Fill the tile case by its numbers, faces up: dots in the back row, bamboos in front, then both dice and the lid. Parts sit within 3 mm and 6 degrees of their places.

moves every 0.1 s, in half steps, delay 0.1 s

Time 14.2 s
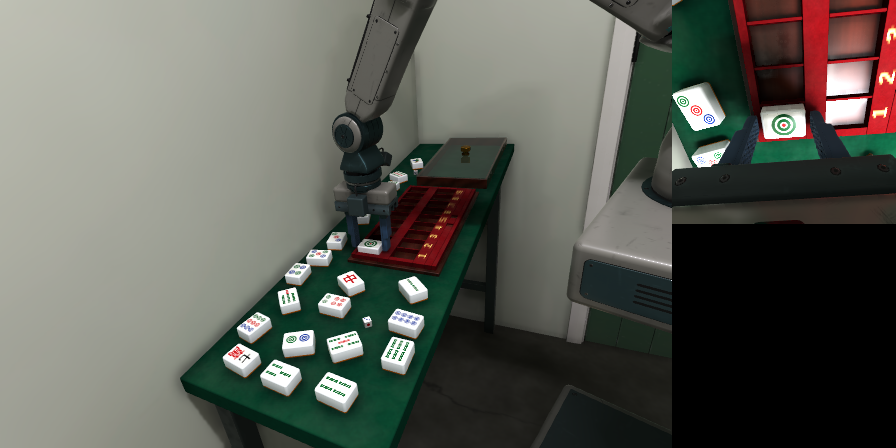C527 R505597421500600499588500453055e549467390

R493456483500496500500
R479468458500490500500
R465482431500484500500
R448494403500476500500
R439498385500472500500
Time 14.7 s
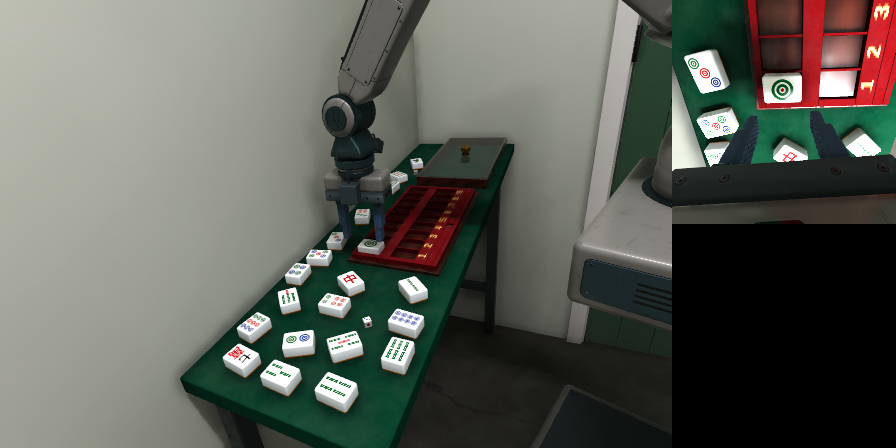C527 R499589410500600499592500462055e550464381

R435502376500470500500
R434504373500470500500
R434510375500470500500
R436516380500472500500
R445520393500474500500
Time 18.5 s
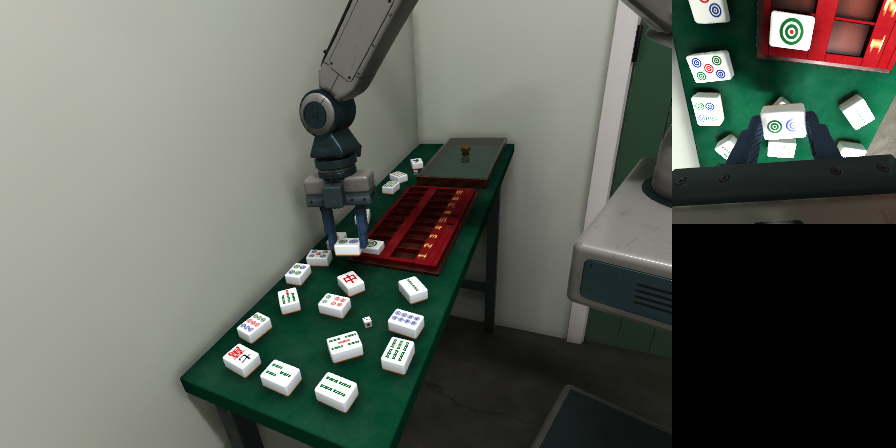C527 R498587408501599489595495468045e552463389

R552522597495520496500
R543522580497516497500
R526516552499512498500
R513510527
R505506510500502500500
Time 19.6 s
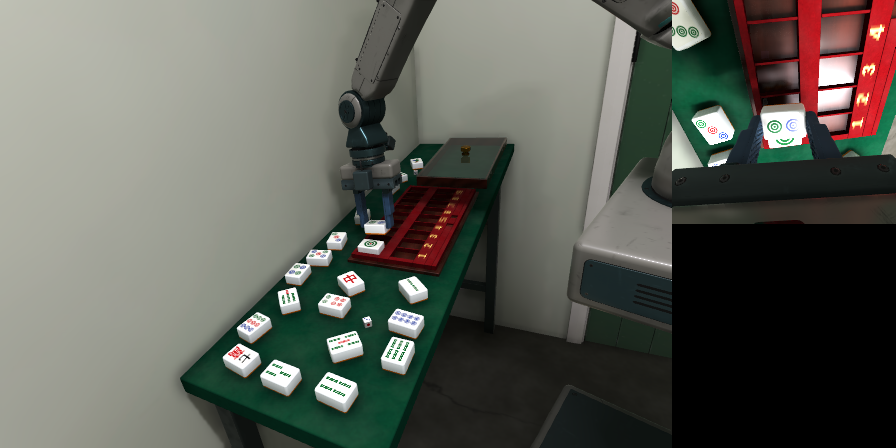C527 R509593429502599485588491454045e552468402

R500512500
R499508502
R498506506
R499508504504500501500
R500510500508500500500
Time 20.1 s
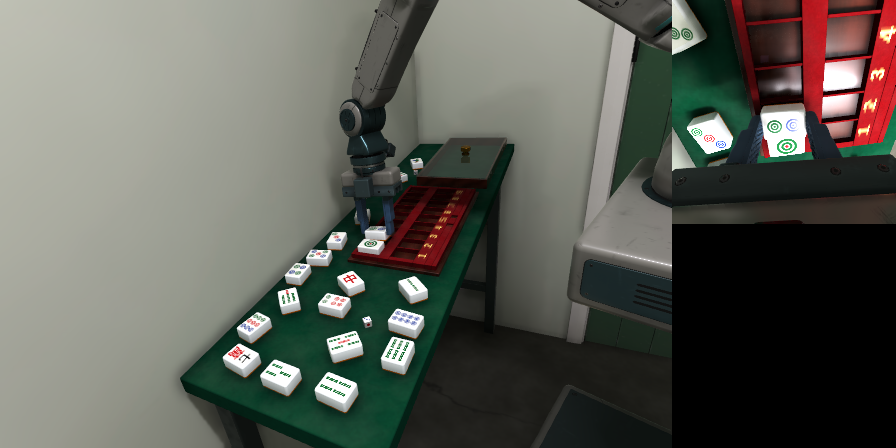C527 R509596430502599485588491454045e551469403

R501512498518500501500
R501514496524500503500
R501508496518500503500
hold
hold
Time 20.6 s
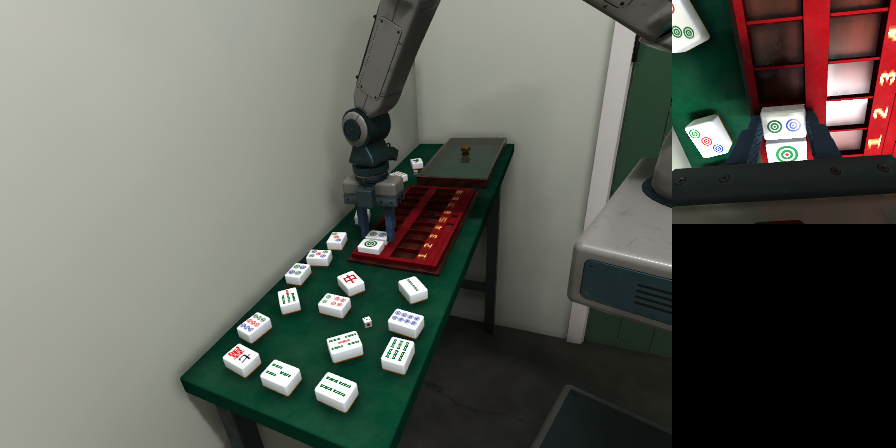C527 R509599429500600500588500453045e549469395

R500500500500500500511
hold
hold
hold
R500498500
R500488500
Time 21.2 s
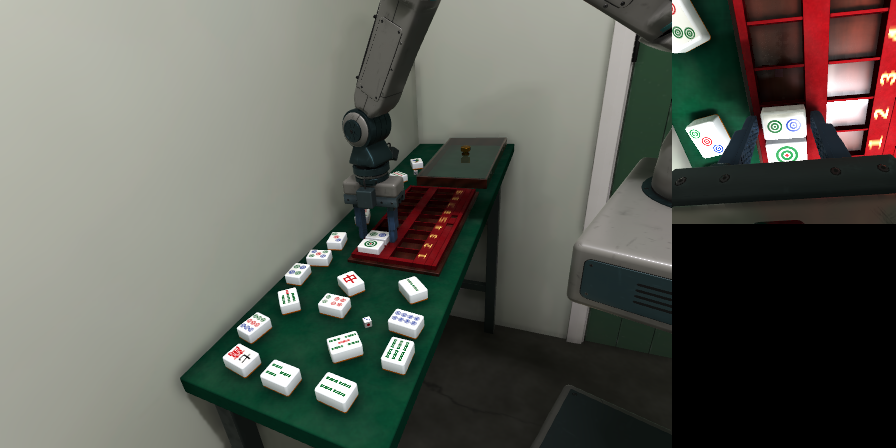C527 R509599429500600500588500453056e549469395

R500474500
R500460500500494500500
R496454501500486500500
R486466504500466500500
R474484509500442500500
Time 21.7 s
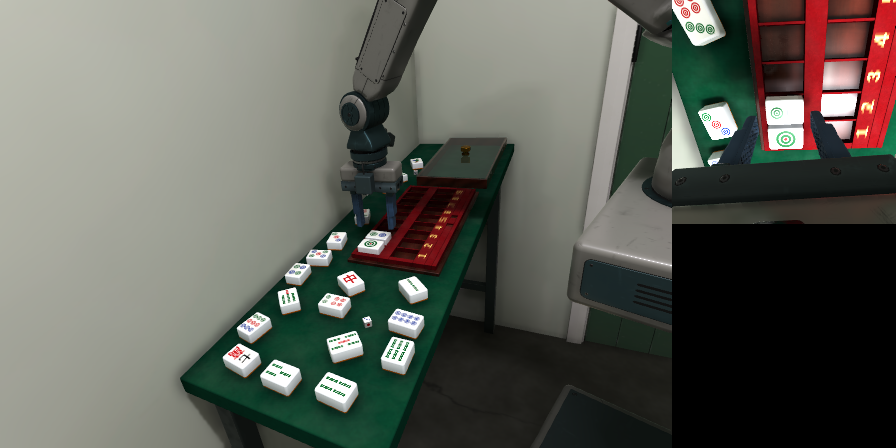C527 R508590429500600500594500465056e553463394

R467496511500418500500
R460500513500404500500
R459500512500396500500
R457504512500394500500
R459510512500394500500
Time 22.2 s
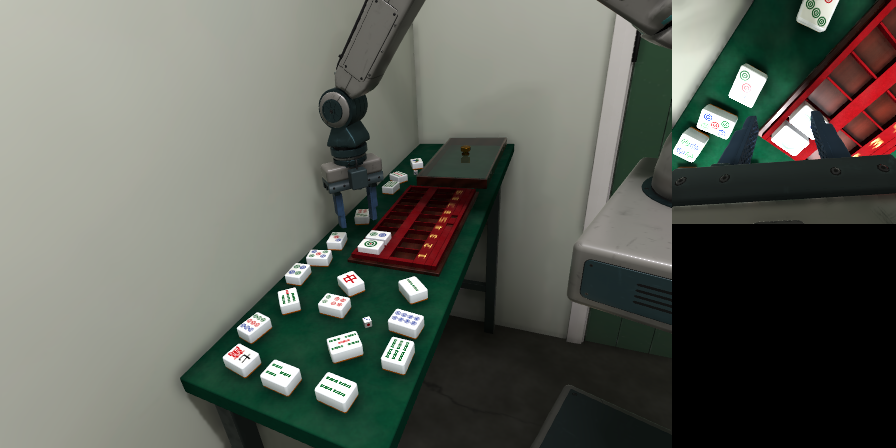C527 R498590432500600499588500548056e552468403

R459514512500398500500
R463518512500410500500
R470520510499428502500
R482516505499454502500
R491510501502476501500
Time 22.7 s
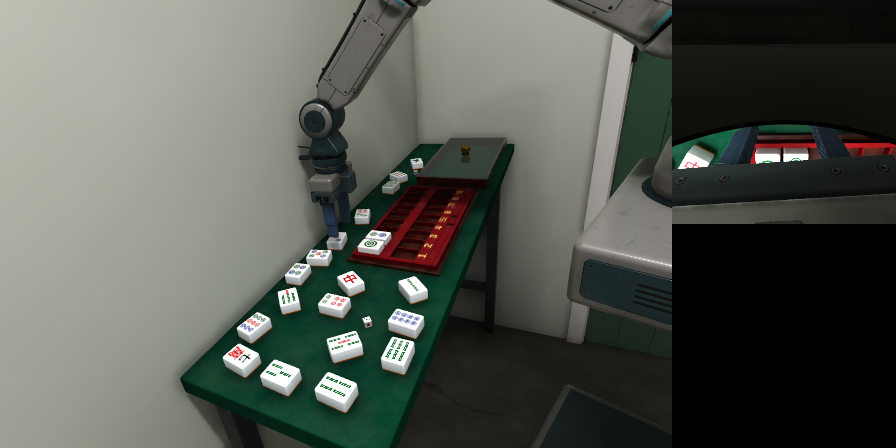C527 R489594435500600499533501594056e551476412

R496504501
R498502499500498500500
hold
hold
R496510501
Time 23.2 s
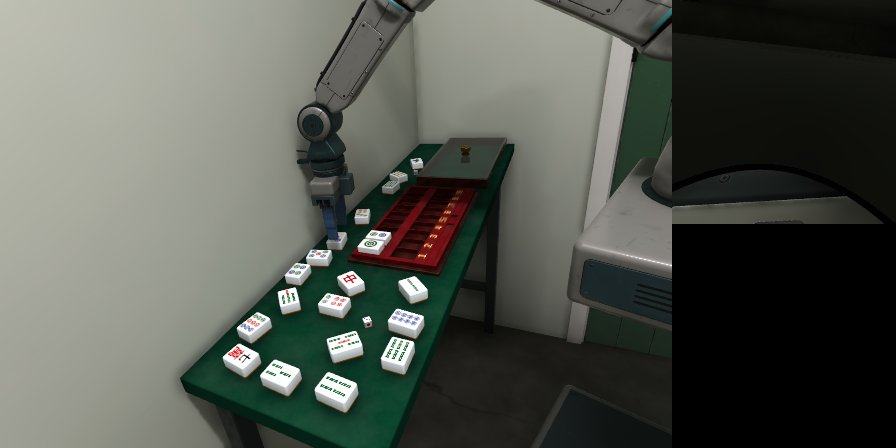C527 R489595435500600500529500596056e550476412

R489520501
R491528501
R496526501
R500518500
R500508500499500502484
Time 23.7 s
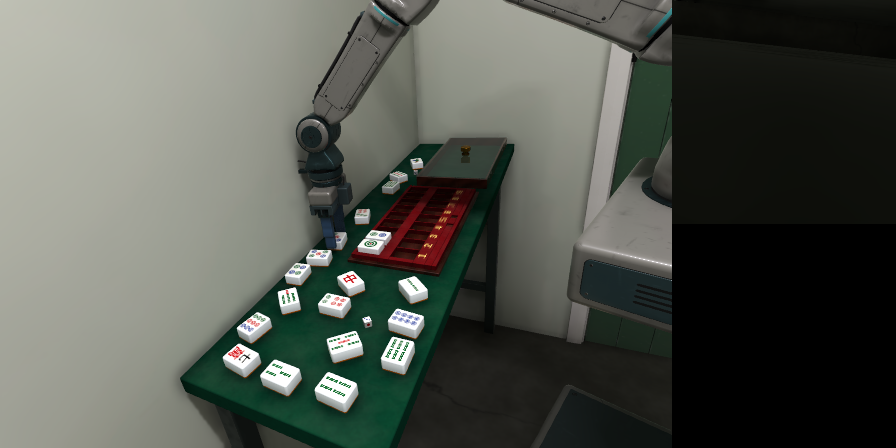C527 R487601435500600500529500596056e548481413

hold
hold
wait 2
R500498500500500500490
R500494500
R500482500
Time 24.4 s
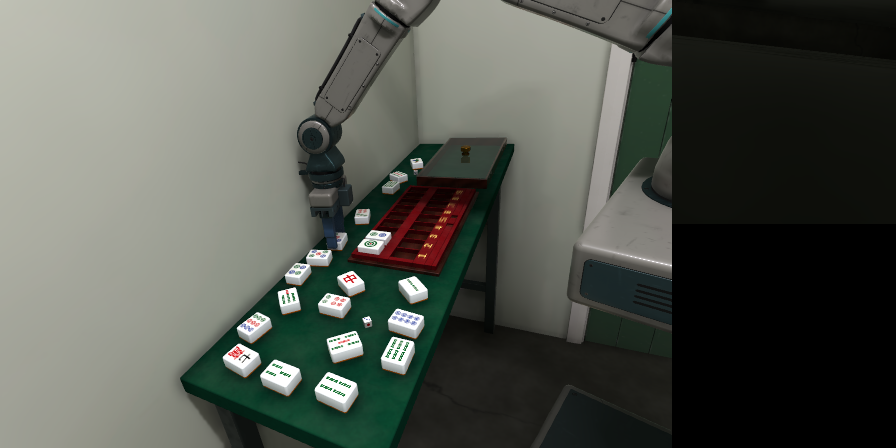C527 R487601435500600499529501596045e548481413

R502466501500502500500
R504446501500506500500
R508438500498514499500
R518452501496536499500
R532476504495558496500
